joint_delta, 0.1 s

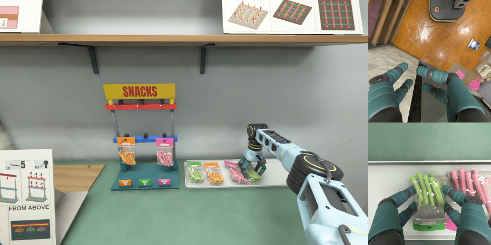R joints 68 69 -66 41 83 -92 -87, 420 -642 22, -9 5 -99, 53 85 0, 45, tips 18 -30 131, 19 31 131, -19 30 131, -19 -30 131. L joints 82 103 -61 104 98 -115 2, 301 522 207, -10 -1 -100, -100 1 10, 18, tips 19 -15 116, 19 -49 131, -19 -43 131, -19 -7 118. Torso joints 634. Base. Head -34 24. Camera 129 -52 549, 76 -51 -41, -56 -83 0

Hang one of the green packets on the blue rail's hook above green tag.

R513507503510494485504485t500502500i500498499m500498500r500502500 Lt500500501i500500500m500500501r500500500 E501500
